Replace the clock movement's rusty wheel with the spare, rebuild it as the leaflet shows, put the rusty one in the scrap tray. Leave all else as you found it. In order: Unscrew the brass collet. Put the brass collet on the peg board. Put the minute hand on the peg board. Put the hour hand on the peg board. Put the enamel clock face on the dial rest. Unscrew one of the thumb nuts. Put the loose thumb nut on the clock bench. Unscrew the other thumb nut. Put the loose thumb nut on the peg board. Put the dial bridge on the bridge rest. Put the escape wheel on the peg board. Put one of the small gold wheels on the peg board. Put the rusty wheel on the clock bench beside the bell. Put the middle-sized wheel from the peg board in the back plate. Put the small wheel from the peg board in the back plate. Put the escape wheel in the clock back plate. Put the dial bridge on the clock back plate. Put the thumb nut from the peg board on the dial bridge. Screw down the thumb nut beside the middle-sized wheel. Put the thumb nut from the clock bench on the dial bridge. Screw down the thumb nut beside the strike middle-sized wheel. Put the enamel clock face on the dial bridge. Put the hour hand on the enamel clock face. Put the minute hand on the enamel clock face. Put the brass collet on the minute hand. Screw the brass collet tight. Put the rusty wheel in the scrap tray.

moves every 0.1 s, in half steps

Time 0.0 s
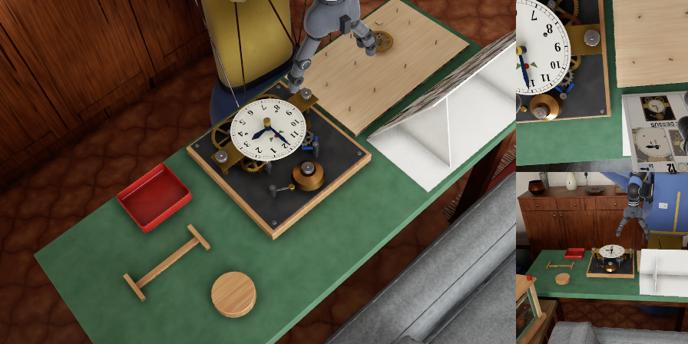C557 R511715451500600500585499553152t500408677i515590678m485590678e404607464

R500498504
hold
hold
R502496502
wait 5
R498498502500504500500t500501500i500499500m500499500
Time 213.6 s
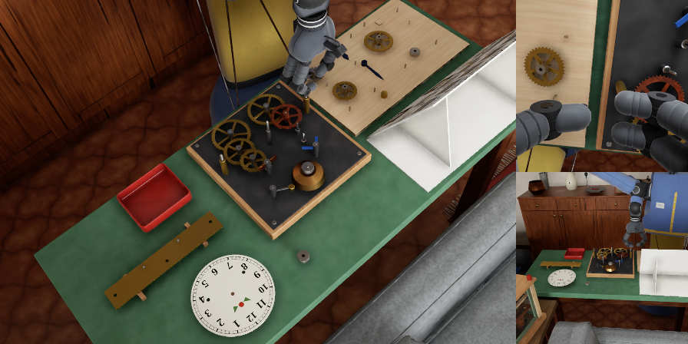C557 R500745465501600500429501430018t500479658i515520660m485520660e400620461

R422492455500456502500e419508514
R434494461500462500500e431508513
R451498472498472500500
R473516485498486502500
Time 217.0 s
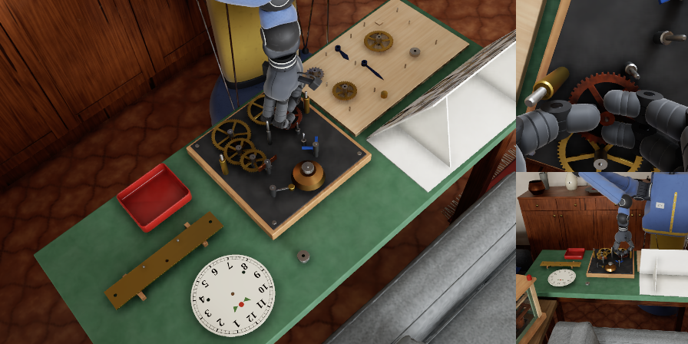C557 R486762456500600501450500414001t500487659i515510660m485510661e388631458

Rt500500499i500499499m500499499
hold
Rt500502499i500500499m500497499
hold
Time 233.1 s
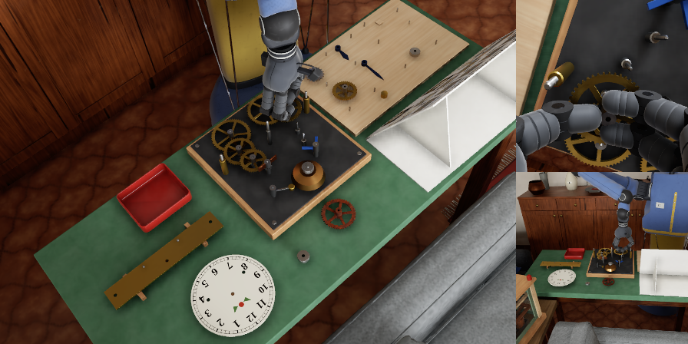C557 R486755456500600501450500414000t500488658i515509660m485509660e385631459

hold
hold
R502498500
hold
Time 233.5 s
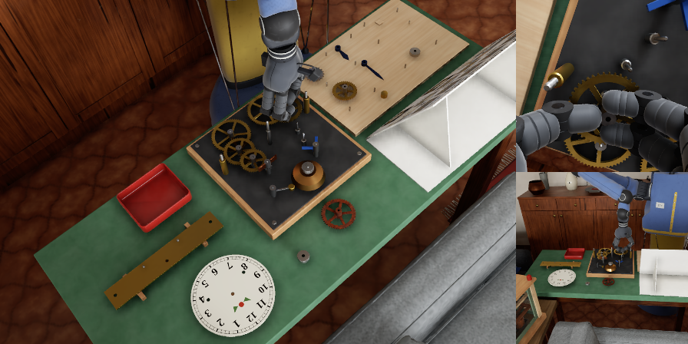C557 R486755456500600501450500414000t500488658i515509660m485509660e385632459

hold
R500500504
R500502504
R502504502
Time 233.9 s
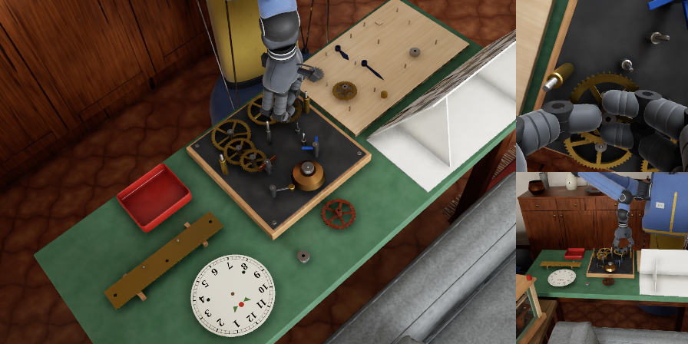C557 R486756456500600501450500414000t500488658i515509660m485509660e385632459

R502504502
R502502502
R500502502
R500506502
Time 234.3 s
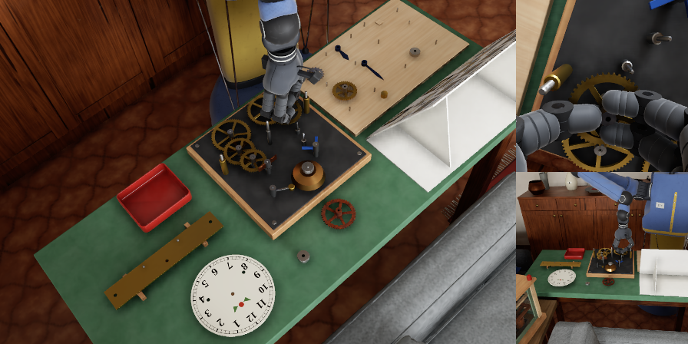C557 R486757456500600501450500414000t500488658i515509660m485509660e385633458

R502508502
R502506502
R502506502
R502506502
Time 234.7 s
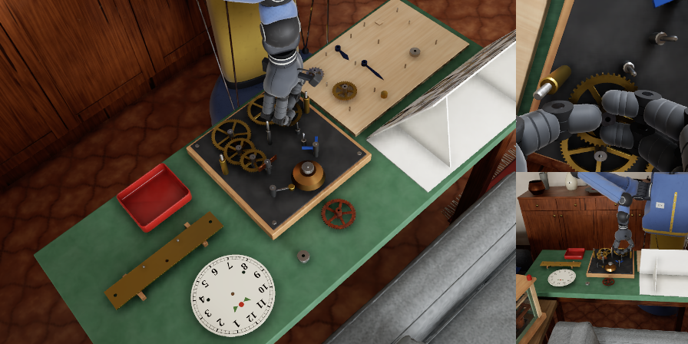C557 R486759456500600501450500414000t500488658i515509660m485509660e386634457

R502508502
R502496502
hold
hold
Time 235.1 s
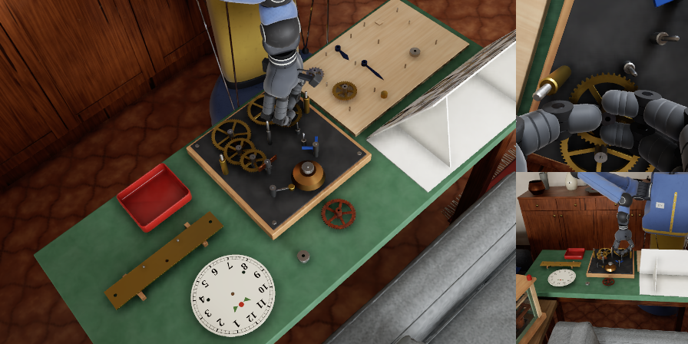C557 R486760456500600500450500414000t500488658i515509660m485509660e386634457

hold
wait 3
R500500502
R500502502
R502504502
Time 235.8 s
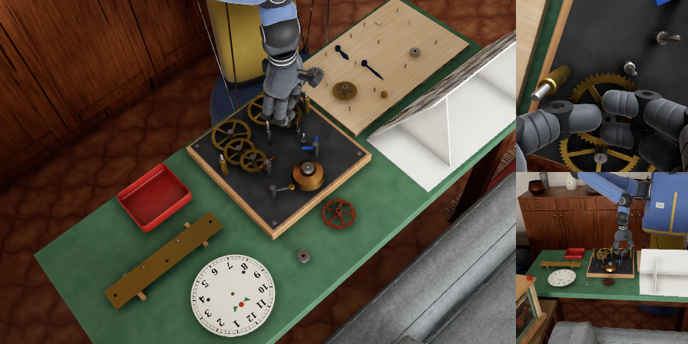C557 R486760456500600500450500414000t500488658i515509660m485509660e386635457

R502506502
R502506502
R502504502
R500502502
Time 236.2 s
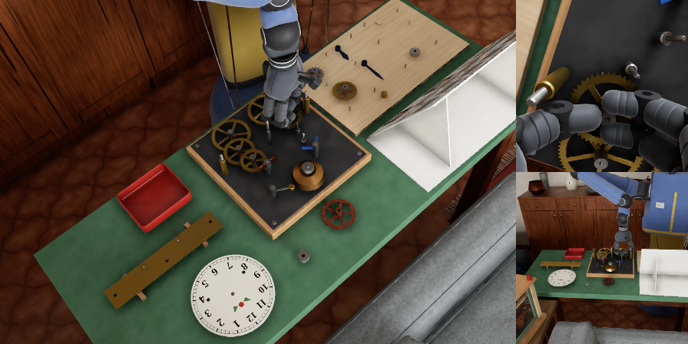C557 R486762456500600500450500414000t500488658i515509660m485509660e386636456

R500502500
hold
R502498502
hold
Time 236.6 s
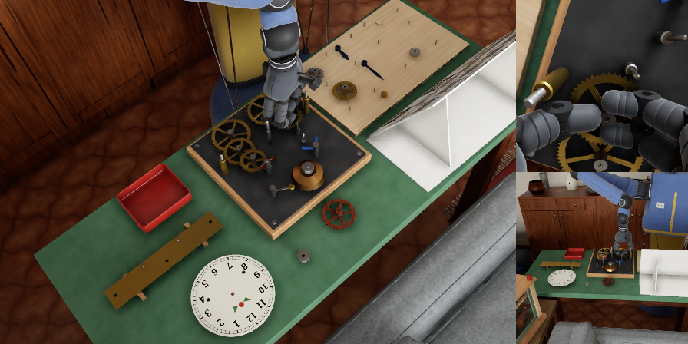C557 R486762456500600500450500414000t500488658i515509659m485509660e386636456

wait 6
Rt500497500i500504500m500504500
R502496502t500493500i500509500m500508500
Rt500491501i500510501m500510501
Ri500509501m500509501
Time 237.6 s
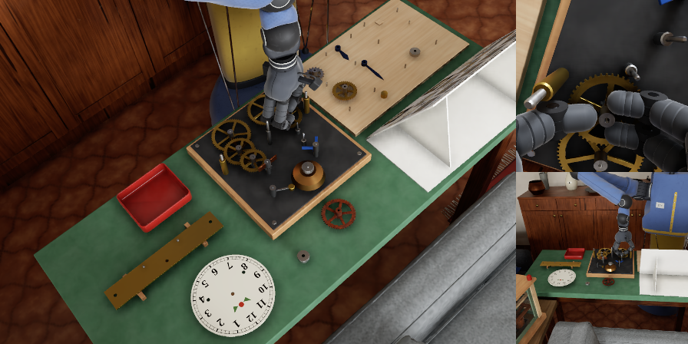C557 R486762456500600500450500414010t500482658i515515659m485515660e386636456

Rt500497500i500504500m500505500
Ri500502500m500502500
hold
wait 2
R500482502
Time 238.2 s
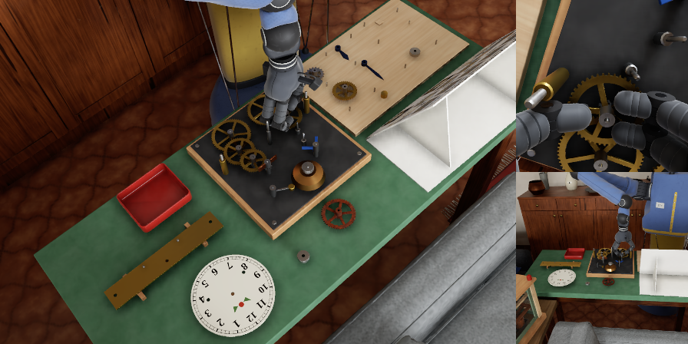C557 R486762456500600500450500414018t500479658i515520660m485520660e386636456

R500464502
R502450502
R502444502
R504438504
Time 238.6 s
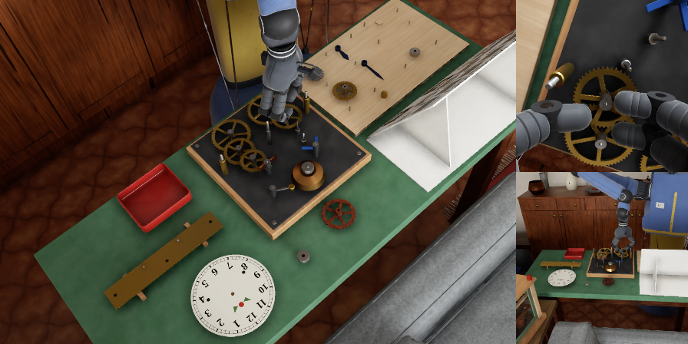C557 R486754456500600500450500414018t500479658i515520660m485520660e384632459

R510440508e497468518
R521460515500508500500
R537484524500520502500
R557496535500532502500
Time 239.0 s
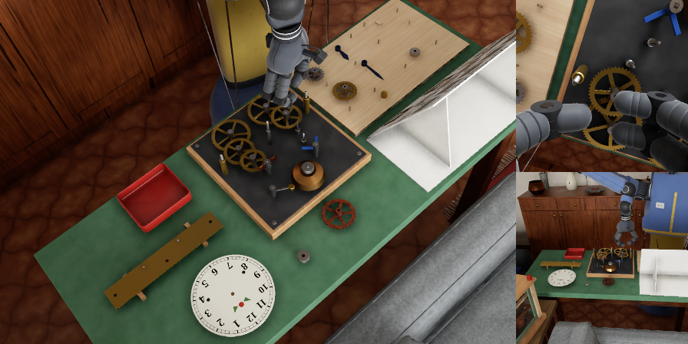C557 R489744458500600500446500416018t500479658i515520660m485520660e388626461

R572500545500538500500
R572504547500538500500e569500483
R564510543500534500500e565502485
R556526539500528498500e561514483
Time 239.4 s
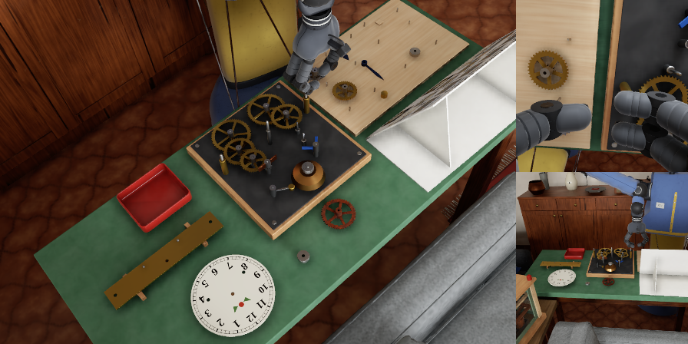C557 R504745467499600500425500434018t500479658i515520660m485520660e404625458

R553542534500526498500
R557552535500528498500
R558554537500530498500
R549544532500526500500
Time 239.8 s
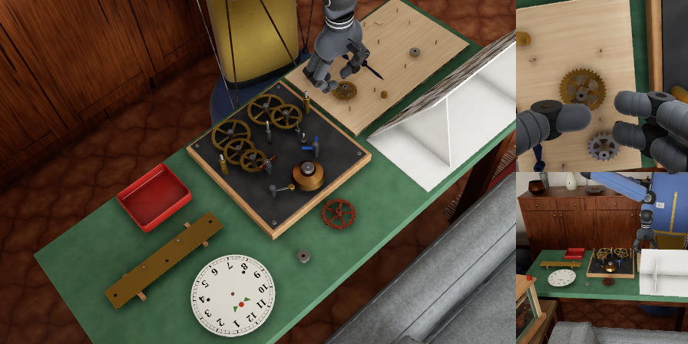C557 R518757475500600500411500455018t500479658i515520660m485520660e420632453

R535528524500520500500
R517512515
hold
hold
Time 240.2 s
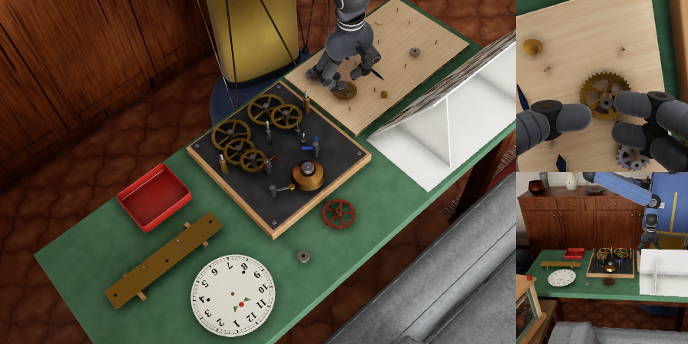C557 R523761478500600501407500463018t500479658i515520660m485520660e426635452

hold
hold
hold
R502516502
R502532502e506520492
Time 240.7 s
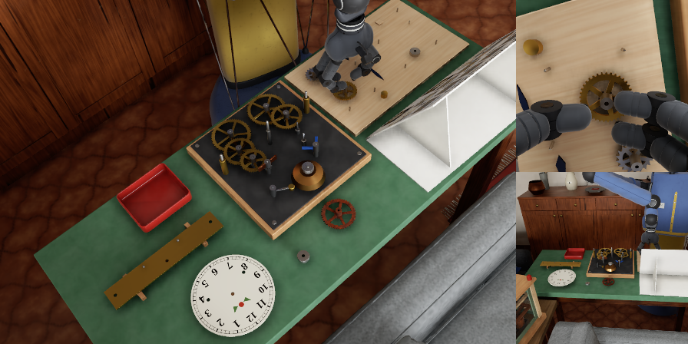C557 R523761478500600500407500463018t500479658i515520660m485520660e427636451

R502534502
R502526502
R500516502
R500506504
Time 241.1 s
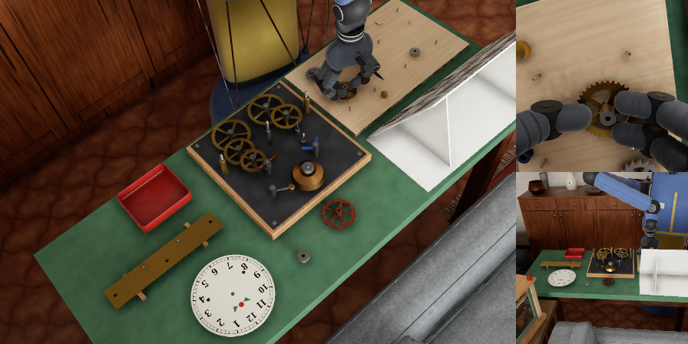C557 R523769478500600501407500463018t500479658i515520660m485520660e429640450

R500502504
hold
hold
Rt500505500i500496500m500496500
R500500502m500495500
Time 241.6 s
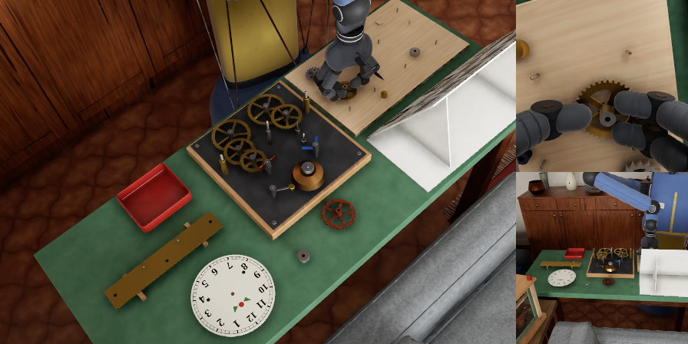C557 R523769478500600501407500463018t500479658i515520660m485520660e429640450

Rt500505500i500495500
Rt500503500i500496500m500495500
Rt500503500i500496500m500495500
Ri500496500
